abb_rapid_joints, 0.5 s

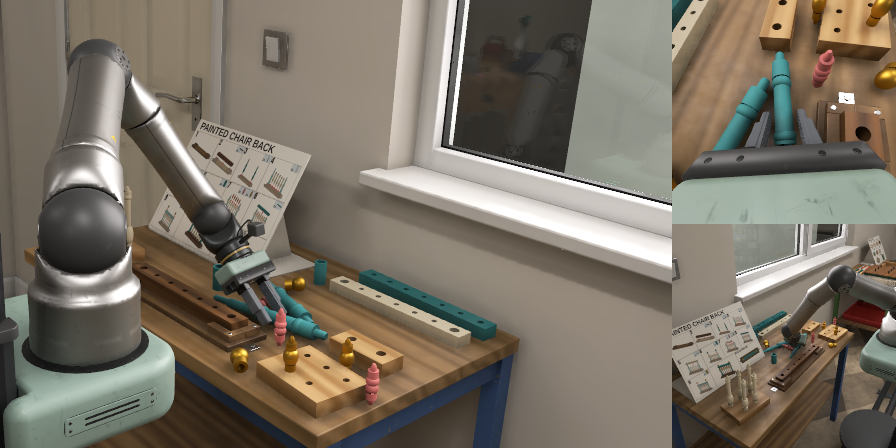R joints -61 60 -34 106 -17 42 129, 481 121 21, 14 -69 -71, -98 -21 1, 38. Torso joints 492. Base. Camera -441 -921 657, 68 66 -31, 71 -70 7
MoveAbsJ [-60.6,59.9,-34.0,105.6,-16.9,41.9,128.7], vmax, fine, tool0;
g_MoveTo 37.9;
Set_torso [491.6];
Set_base [0.0,0.0,0.0];

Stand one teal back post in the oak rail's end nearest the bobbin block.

MoveAbsJ [-60.5,60.5,-33.9,105.3,-16.8,41.7,128.9], vmax, fine, tool0;
g_MoveTo 0.0;
Set_base [0.0,-0.2,0.0];
